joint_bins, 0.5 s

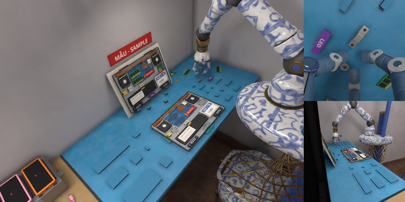R joints 1 48 -17 98 21 37 -37, 532 -117 51, 0 0 -100, 99 13 0, 21, tips 0 -18 146, 16 9 147, -16 9 147. Torso joints 579. Base. Camera 4 794 775, 56 -49 -67, -74 -67 -12

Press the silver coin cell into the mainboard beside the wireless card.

147 139 131 108 124 137 112 38 128 128 128 128 128 128 128 128 128 128 128 128 128
